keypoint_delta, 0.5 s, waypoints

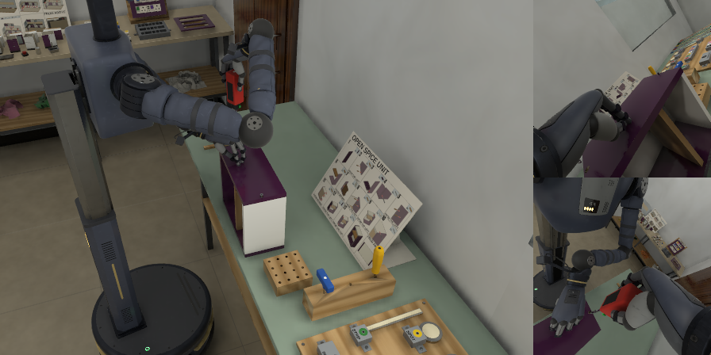R -100 737 1388, 0 100 -3, -75 2 66, 36, tips 15 21 124, 20 72 125, 3 72 125, -13 69 122, -28 69 110. L -88 966 1287, 48 86 -15, -82 51 28, 0, tips 14 -48 121, 24 -48 125, 6 -54 127, -10 -41 63, -21 -40 57. Base. Camera 2086, 0 63 78, 100 -1 0

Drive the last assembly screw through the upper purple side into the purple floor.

R499510501489499509511499490t501536487i501479494m501489496r501495499l500500500 L504513500495502503496503503t502501501i498504498m500508496r500500500l500500500 B500500500
